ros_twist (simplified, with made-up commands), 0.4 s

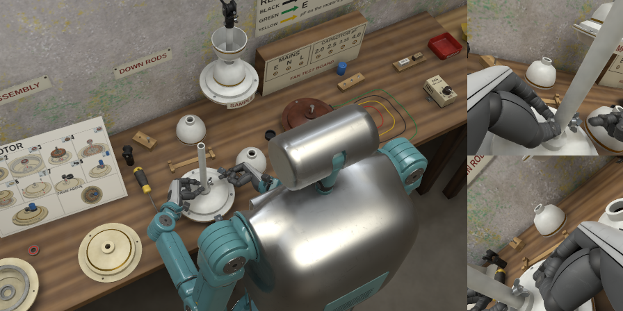R 400 60 954, 34 91 -22, 89 -39 -24, 0, tips 22 45 81, 17 49 125, 6 44 75. L 406 142 954, 4 -87 -48, -100 -5 0, 0, tips 16 -37 124, 16 -57 125, 7 -45 63. Base. Camera -373 444 2452, 47 -26 -84, -46 -89 1

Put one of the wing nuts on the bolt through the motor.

right_twist: {linear: {x: -0.011, y: 0.067, z: 0.014}, angular: {x: 0.00, y: 0.00, z: 0.00}}
right_gripper: {position: 0.000}
right_thumb: {thumb_x: 0.000, thumb_y: 0.000, thumb_z: 0.000}
right_index: {index_x: 0.000, index_y: 0.000, index_z: 0.000}
right_middle: {middle_x: 0.000, middle_y: 0.000, middle_z: 0.000}
left_twist: {linear: {x: 0.000, y: 0.000, z: 0.000}, angular: {x: 0.00, y: 0.00, z: 0.00}}
left_gripper: {position: 0.000}
left_thumb: {thumb_x: 0.000, thumb_y: 0.000, thumb_z: 0.000}
left_index: {index_x: 0.000, index_y: 0.000, index_z: 0.000}
left_middle: {middle_x: 0.000, middle_y: 0.000, middle_z: 0.000}
cmd_vel: {linear: {x: 0.000, y: 0.000}, angular: {z: 0.000}}
